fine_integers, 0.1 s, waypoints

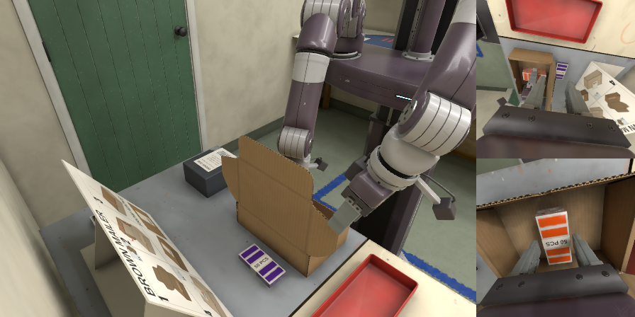R 494 1 58, 1 1 -100, 0 100 1, 64. L 561 175 232, 8 -34 -94, 100 0 8, 41. Base. Camera 960 357 643, -54 -62 -57, -74 67 -3
49382,55,5771,63,31325,104,6393,56125,17538,23208,20190,19798,-2631,4095,0,0,0

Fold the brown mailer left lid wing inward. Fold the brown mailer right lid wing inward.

49305,-100,7518,142,31363,95,6093,56097,17627,23164,20145,19836,-2560,4095,25,-36,7
